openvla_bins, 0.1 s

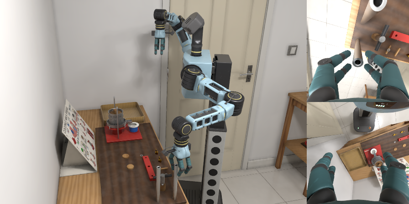R 41 -333 1859, -1 92 40, -13 40 -91, 112, tips 19 -66 131, 19 66 131, -19 66 131, -19 -66 131. L 117 302 1296, -1 91 41, -47 -36 81, 31, tips 19 24 131, 19 -24 131, -19 -24 131, -19 24 131. Base. Camera 967, 1 -92 -40

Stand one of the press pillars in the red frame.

128 128 128 128 128 128 255 128 128 128 128 128 128 128 128 128 128 128 128 128 128 128 128 128 128 73 128 128 128 128 128 128 128 128 128 128 128 128 128 128 128
